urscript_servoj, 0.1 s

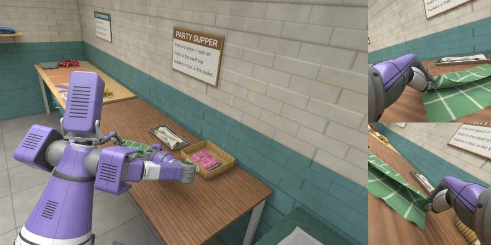R joints 96 56 -90 121 -6 -62 88, 580 -161 35, 53 0 -85, 85 10 52, 0, tips 13 41 124, 22 51 126, 4 49 125, -13 47 121. L joints 66 49 -50 104 13 -23 73, 621 125 36, 44 -51 -74, -85 1 -52, 0, tips 14 -38 125, 22 -47 125, 3 -48 126, -12 -47 121. Torso joints 342. Base. Camera -585 -604 937, 86 20 -46, 26 -96 7
servoj([1.6680, 0.9741, -1.5756, 2.1084, -0.1115, -1.0782, 1.5414]) # right
rq_move(255) # right
set_thumb([0.013, 0.041, 0.124]) # right
set_index([0.022, 0.051, 0.126]) # right
set_middle([0.004, 0.049, 0.125]) # right
set_ring([-0.013, 0.047, 0.121]) # right
servoj([1.1550, 0.8589, -0.8739, 1.8155, 0.2194, -0.4030, 1.2672]) # left
rq_move(255) # left
set_thumb([0.014, -0.038, 0.125]) # left
set_index([0.022, -0.047, 0.125]) # left
set_middle([0.003, -0.048, 0.126]) # left
set_ring([-0.012, -0.047, 0.121]) # left
set_torso([0.342])
set_base([0.000, 0.000, 0.0000])

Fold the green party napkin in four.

servoj([1.7208, 0.9728, -1.5553, 2.1103, -0.0022, -1.0804, 1.4794]) # right
set_thumb([0.018, 0.063, 0.115]) # right
set_index([0.019, 0.035, 0.119]) # right
set_middle([0.005, 0.043, 0.122]) # right
servoj([1.2145, 0.8770, -0.9134, 1.8016, 0.2999, -0.3941, 1.2585]) # left
set_thumb([0.016, -0.050, 0.121]) # left
set_index([0.020, -0.041, 0.122]) # left
set_middle([0.004, -0.044, 0.123]) # left
